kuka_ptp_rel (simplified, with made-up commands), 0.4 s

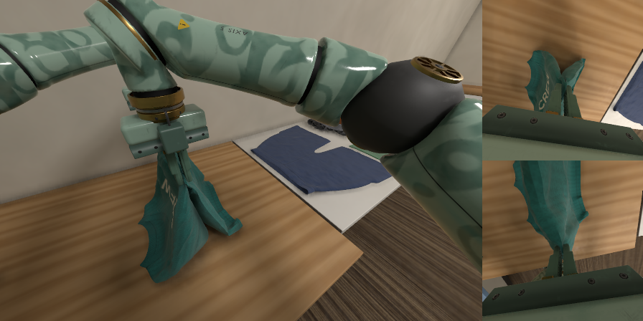R joints 126 -10 -82 70 -118 129 5, 445 109 276, 2 -3 -100, 52 -85 4, 5. L joints 130 22 -109 49 -105 121 16, 645 224 281, 2 -5 -100, 52 -85 5, 7. Torso joints 224. Base. Head 0 34. Camera 206 0 475, 83 0 -56, 0 -100 0

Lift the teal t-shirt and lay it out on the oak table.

R: PTP_REL {A1 5.11, A2 0.02, A3 -0.19, A4 -1.38, A5 1.85, A6 3.30, A7 -3.11}
R: GRIP(0.0)
L: PTP_REL {A1 3.44, A2 0.17, A3 -0.12, A4 0.15, A5 0.49, A6 3.08, A7 -0.84}
L: GRIP(5.1)
